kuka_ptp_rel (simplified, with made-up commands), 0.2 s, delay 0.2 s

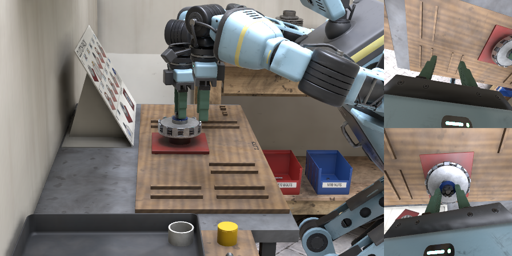R joints 144 -4 -100 58 -69 90 50, 581 57 887, 0 0 -100, -17 98 0, 33. L joints 150 48 -93 93 106 -103 46, 542 286 956, 1 0 -100, 0 -100 0, 52. Torso joints 255. Base. Camera 666 1685 1374, -7 -95 -31, -100 6 3

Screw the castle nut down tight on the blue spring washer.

R: PTP_REL {A1 -0.87, A2 0.29, A3 1.81, A4 0.59, A5 -2.10, A6 0.70, A7 -21.88}
